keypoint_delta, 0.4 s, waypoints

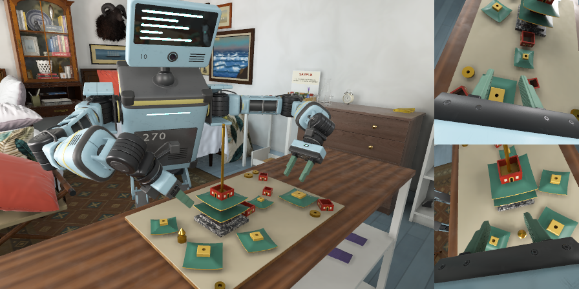R -93 351 661, 49 75 45, 68 0 -74, 65. L 271 364 860, -50 74 -45, -67 0 75, 49. Base. Camera 477, 1 29 96, 100 -2 0

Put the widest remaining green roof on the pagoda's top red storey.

R500500500 L529533512501500501501500501 B500500500
